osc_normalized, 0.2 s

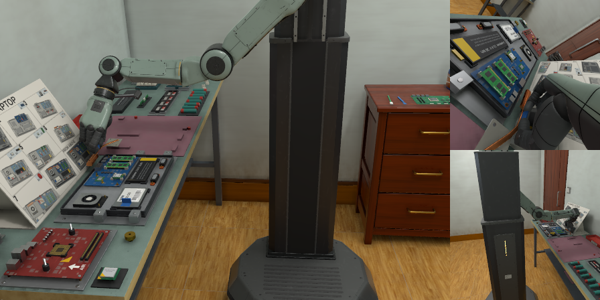R 192 -671 40, -1 -27 -96, 100 0 -1, 7, tips 22 37 128, 24 72 131, 8 54 76, -14 51 68. Base. Camera 1442 -106 618, -90 -11 -41, -11 99 -4

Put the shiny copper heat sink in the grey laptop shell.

[0.103, 0.012, 0.074, 0.001, -0.007, 0.000, 1.00, 0.000, 0.000, 0.000, 0.000, 0.000, 0.000, 0.000, 0.000, 0.000, 0.000, 0.000, 0.000, 0.000, 0.000, 0.000]
